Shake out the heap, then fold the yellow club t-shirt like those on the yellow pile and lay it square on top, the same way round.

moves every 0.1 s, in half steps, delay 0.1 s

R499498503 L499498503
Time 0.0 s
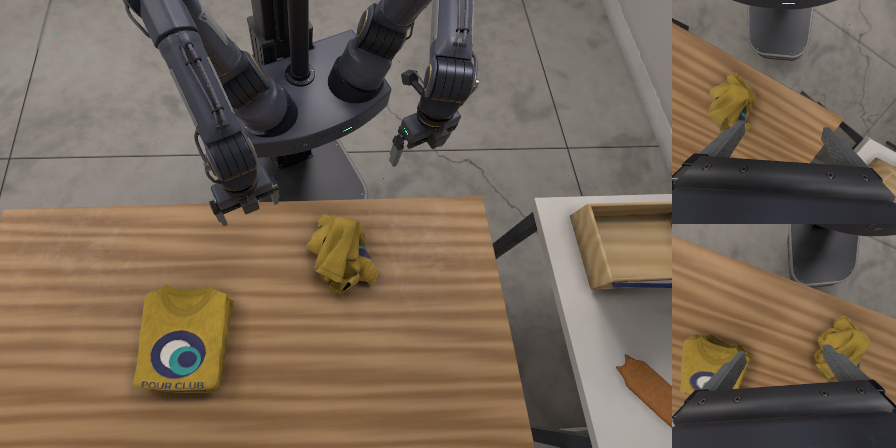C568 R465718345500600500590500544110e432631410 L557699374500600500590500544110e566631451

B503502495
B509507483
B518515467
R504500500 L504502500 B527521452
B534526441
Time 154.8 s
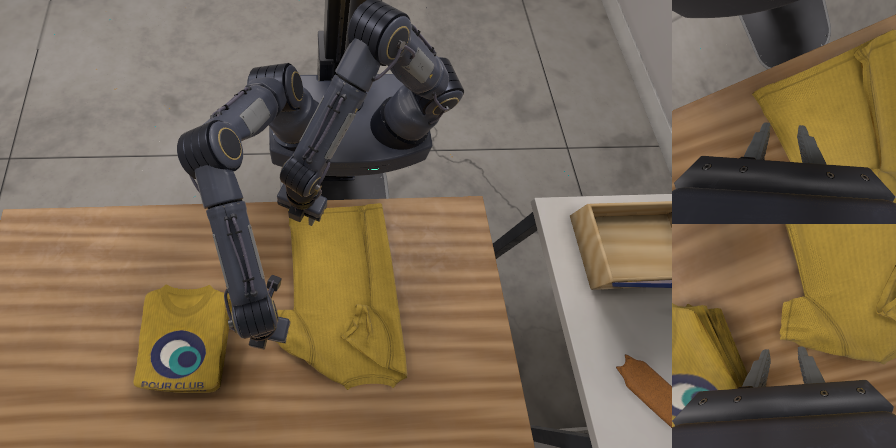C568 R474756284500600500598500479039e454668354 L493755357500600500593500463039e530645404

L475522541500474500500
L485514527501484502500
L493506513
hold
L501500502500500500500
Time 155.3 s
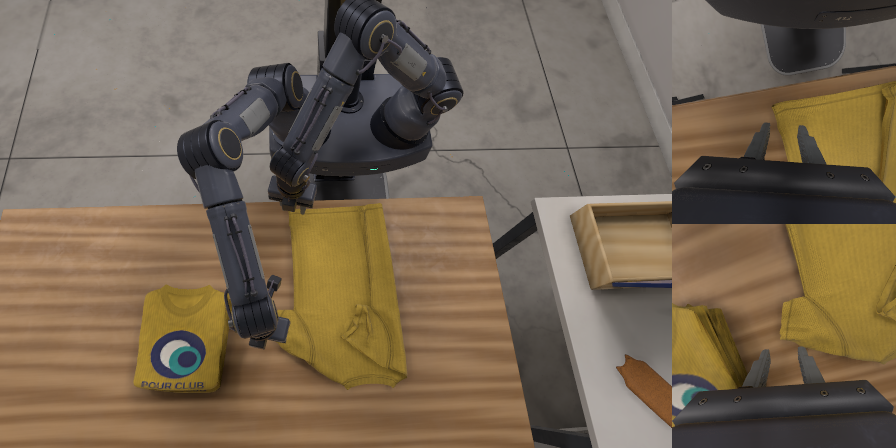C568 R474756283500600500598500479039e454668354 L488759365500600500598500479039e524647410

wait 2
R502506504500502500500 L499504503
R503516505499504498500 L497510504499500498500
R502530508500508496500 L494520506498500496500
R503540510500512496500 L490528508498500496500
R503544510498514496500 L490532508498500496500
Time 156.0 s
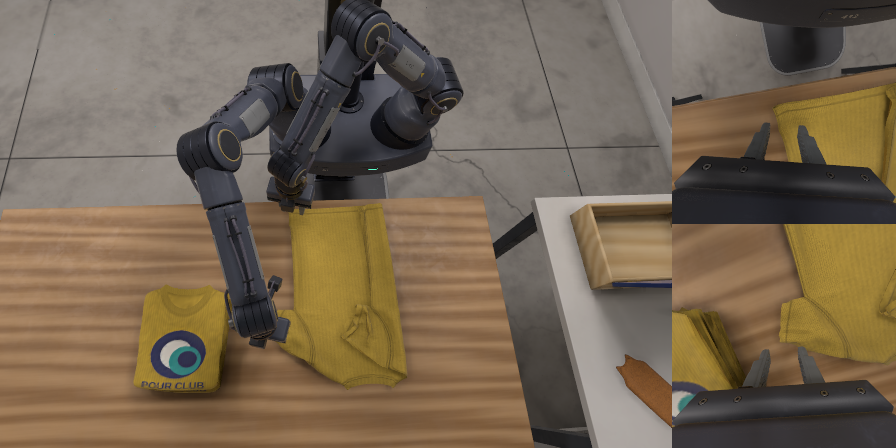C568 R474760284501600500597498476039e453669353 L487762365502600500598498479039e522649410

R504542507497512495500e485520494 L494532506499500494500
R503536505498508496500 L498530505
R502532504499504498500 L502528504
R503526501 L503526501
R501524502 L501524502
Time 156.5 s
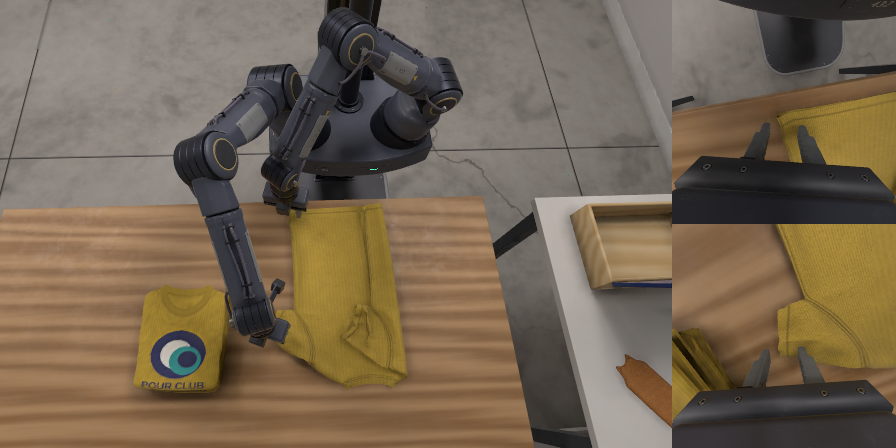C568 R475770285505600498594495468039e451674352 L485770366505600499598495479039e516655409

R501516502 L501516502
R501508502 L501508502
hold
hold
hold
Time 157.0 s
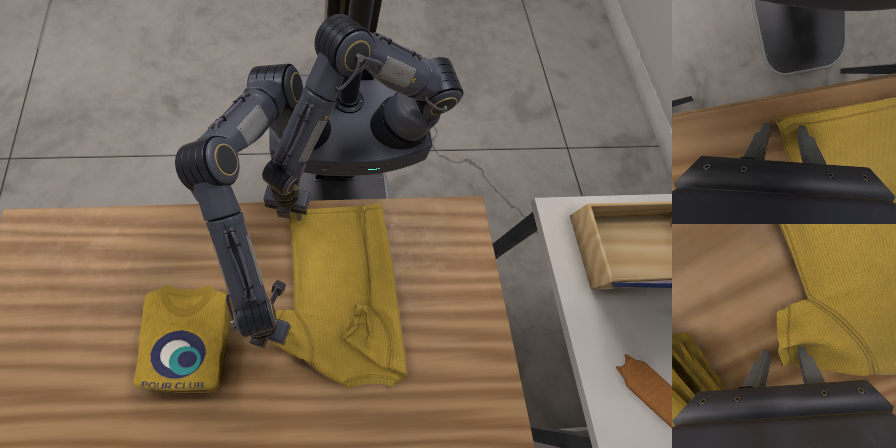C568 R475774285505600498594495468039e451676351 L485774366505600499598495479039e515657408

R504502503500500500495 L503500501500500500495
R505502502500500500489 L507500501500500500489
R507500501
R509500500501500502484 L507500501500500500489
R507502501 L507500501
R505502502500500500493 L507500501498500501493
R507502501500500500500 L507500501
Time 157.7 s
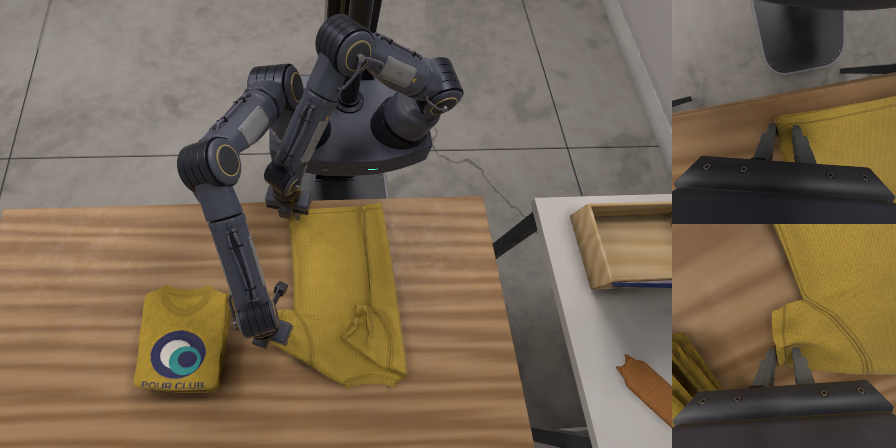C568 R476774285505600498594495467023e452676350 L486774366505600499598495479023e515657407

R505502502501500502494 L507500501500500500495
R507502501 L509500500
R505502502500500500497 L507500501500500500497
R507502501 L507500501
R507502501 L506500499500500500495
